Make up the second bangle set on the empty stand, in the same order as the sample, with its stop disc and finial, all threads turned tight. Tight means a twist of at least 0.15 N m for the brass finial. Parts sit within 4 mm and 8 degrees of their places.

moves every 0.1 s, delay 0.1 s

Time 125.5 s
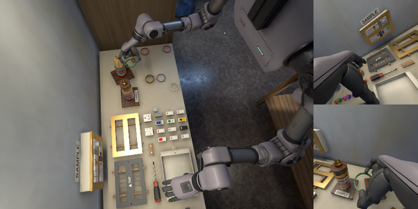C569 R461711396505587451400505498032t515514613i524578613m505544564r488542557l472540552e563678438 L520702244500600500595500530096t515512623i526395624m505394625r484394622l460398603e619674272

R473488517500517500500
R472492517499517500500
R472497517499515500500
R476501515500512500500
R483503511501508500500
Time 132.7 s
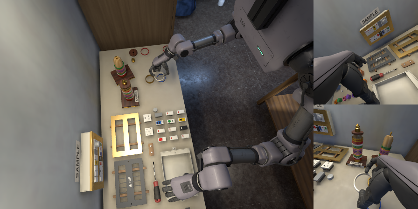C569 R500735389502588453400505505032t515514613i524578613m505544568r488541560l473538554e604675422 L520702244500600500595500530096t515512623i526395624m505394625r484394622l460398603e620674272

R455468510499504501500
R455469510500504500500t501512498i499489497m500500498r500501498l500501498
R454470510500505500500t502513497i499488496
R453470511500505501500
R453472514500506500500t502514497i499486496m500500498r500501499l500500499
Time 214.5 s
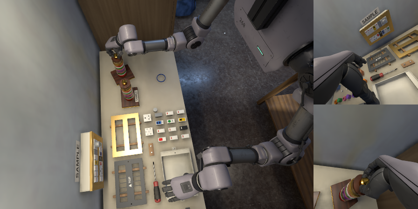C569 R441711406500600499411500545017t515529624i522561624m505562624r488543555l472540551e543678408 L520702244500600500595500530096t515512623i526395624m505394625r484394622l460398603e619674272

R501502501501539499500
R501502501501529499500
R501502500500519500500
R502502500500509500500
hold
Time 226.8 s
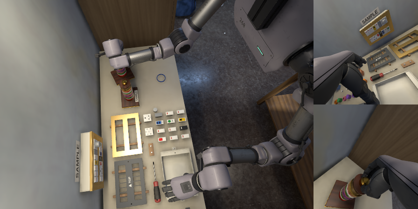C569 R441711406500600500480500598017t511531624i522563625m505563625r488543556l472540550e527668394 L520702244500600500595500530096t515512623i526395624m505394625r484394622l460398603e619674272

hold
Rt508515496i499492498m500493498
Rt500499500i500499500m500499500
Ri500501500m500501500
hold
Rt501500500i500501500m500501500
R500501500i500501500m500501500
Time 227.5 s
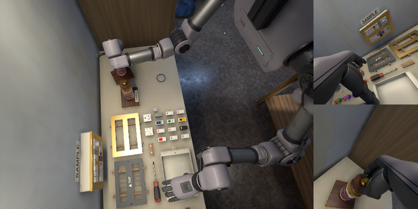C569 R441712406500600500481500598021t510528624i522564625m505565625r488543556l472540550e527668394 L520702244500600500595500530096t515512623i526395624m505394625r484394622l460398603e619674272

Rt501495500i501505500m500505500
Rt504491500i501510500m500510500r500498504l500499504
Rt505486500i501515500m500511500r500497506l500499505
Rt506484500i502518499m500513500r500497507l500499504
Rt502492500i501515499m500511500r500499506l500499504
Rt500499500i500503500m500509500l500499504
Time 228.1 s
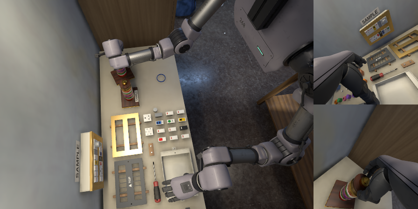C569 R441712406500600500481500598053t516513624i524583625m505578625r489540563l473539555e527668394 L520702244500600500595500530096t515512623i526395624m505394625r484394622l460398603e619674272

Rt499502501i500495501m500501500l500499503
R500499500t499502501m500497500r500500501l500499502
R500494500m500496500
R500486500t500501500i500498500
R502478501500499500500i500499500
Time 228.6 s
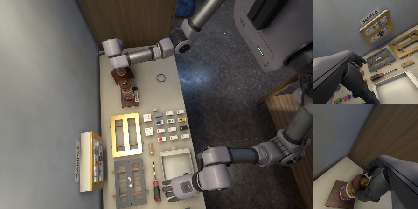C569 R441711406500600500481500598052t515514625i524580625m505581625r489540566l473538559e527668394 L520702244500600500595500530096t515512623i526395624m505394625r484394622l460398603e619674272

R507471502500496500500
R516475505500492500500
R527484508500488500500
R534493510500485500500
R536495511500484500500
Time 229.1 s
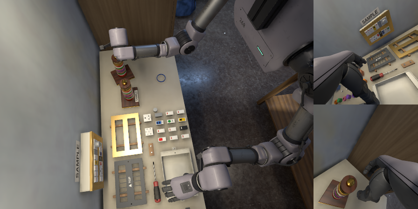C569 R449699409500600500468500595050t515514624i523579625m505580625r489540566l473537559e533672396 L520702244500600500595500530096t515512623i526395624m505394625r484394622l460398603e619674272

R532495510500485500500
R524496508500488500500
R515498504500493499500
R506499502500497499500
hold
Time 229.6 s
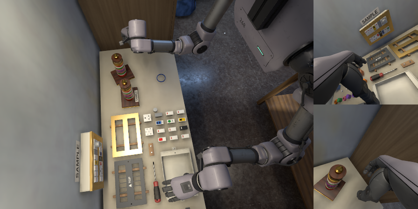C569 R462697413500600500449500586050t515514624i523579625m505580625r489540566l473537559e550679402 L521702244500600500595500530096t515512623i526395624m505394625r484394622l460398603e619674272

R500500500
hold
hold
hold
hold
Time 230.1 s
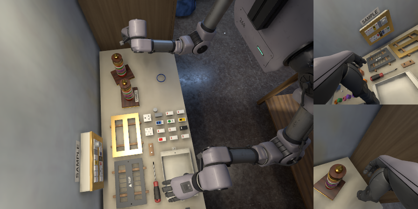C569 R462697413500600500448500586050t515514624i523579625m505580625r489540566l473537559e550679402 L520702244500600500595500530096t515512623i526395624m505394625r484394622l460398603e619674272

hold
hold
hold
hold
hold
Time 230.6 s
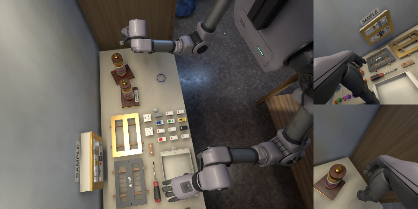C569 R462697413500600500448500586050t515514624i523579625m505580625r489540566l473537559e550679402 L520702244500600500595500530096t515512623i526395624m505394625r484394622l460398603e619674272

done
